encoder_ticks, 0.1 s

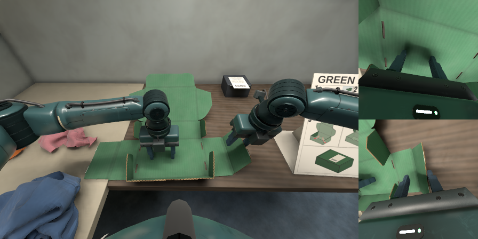R joints 84 58 -86 125 77 -78 64, 418 -185 73, 25 14 -96, 7 -99 -13, 46. L joints 78 26 -88 105 79 -90 80, 410 57 15, 0 0 -100, 4 -100 0, 59. Torso joints 309. Base. Head 0 42. Camera 110 0 444, 75 0 -67, 0 -100 0
3006,2710,1070,3468,2921,1166,2782,46,2940,2344,1048,3238,2948,1027,2964,59,309,0,0,2048,2048,2526

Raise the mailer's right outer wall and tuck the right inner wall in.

3005,2691,1088,3466,2943,1185,2790,46,2928,2341,1039,3229,2936,1044,2957,59,308,0,0,2048,2049,2525
